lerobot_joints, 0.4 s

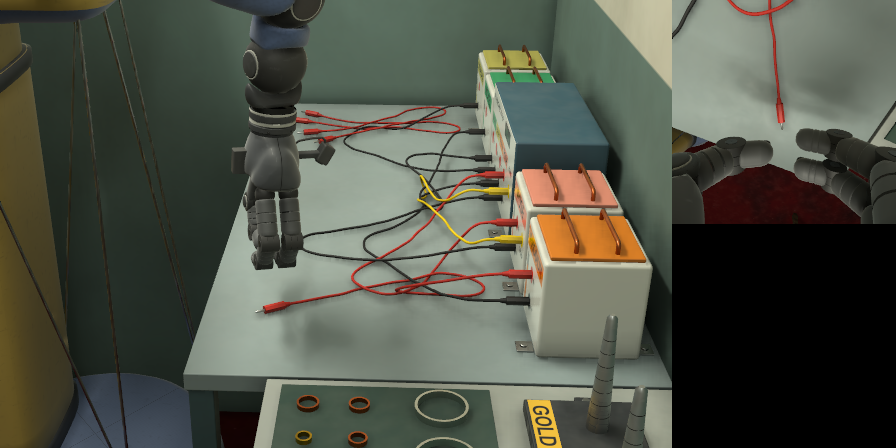R joints 98 81 -127 121 -69 -13 -163, 458 -556 90, -7 -3 -100, 35 -94 1, 20, tips 0 -22 158, 15 20 160, -15 20 160. Torso joints 879. Base. Camera 605 -1704 682, -4 90 -43, 100 5 0
{"j1.pos": 98.4, "j2.pos": 81.1, "j3.pos": -127.2, "j4.pos": 120.8, "j5.pos": -68.6, "j6.pos": -12.6, "j7.pos": -163.1, "grip.pos": 13, "thumb_x.pos": 0.0, "thumb_y.pos": -21.8, "thumb_z.pos": 158.4, "index_x.pos": 15.2, "index_y.pos": 20.1, "index_z.pos": 159.9, "middle_x.pos": -15.2, "middle_y.pos": 20.5, "middle_z.pos": 160.0, "t1.pos": 879.0, "forward.pos": 0.0, "left.pos": 0.0, "turn_left.pos": 0.0}

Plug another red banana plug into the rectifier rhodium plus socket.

{"j1.pos": 96.7, "j2.pos": 80.1, "j3.pos": -130.6, "j4.pos": 120.2, "j5.pos": -64.0, "j6.pos": -15.2, "j7.pos": -170.7, "grip.pos": 13, "thumb_x.pos": 0.0, "thumb_y.pos": -22.2, "thumb_z.pos": 158.8, "index_x.pos": 15.2, "index_y.pos": 20.0, "index_z.pos": 159.7, "middle_x.pos": -15.2, "middle_y.pos": 20.9, "middle_z.pos": 160.2, "t1.pos": 880.1, "forward.pos": 0.1, "left.pos": 0.0, "turn_left.pos": 0.0}
